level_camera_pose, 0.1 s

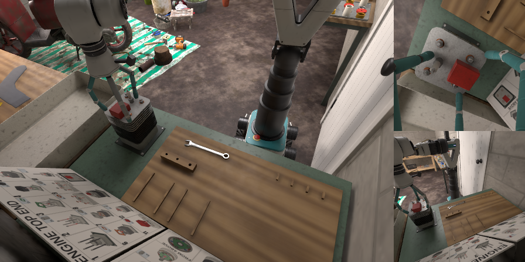R -275 483 499, 0 100 0, -52 0 -86, 110, tips 0 -61 200, 54 31 200, -53 30 199. Base. Camera 662, -6 78 62, 100 7 0
R431621375500600500448500414110t500500500i500500500m500500500 B500500500

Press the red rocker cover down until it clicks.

R431621374500600500448500414110
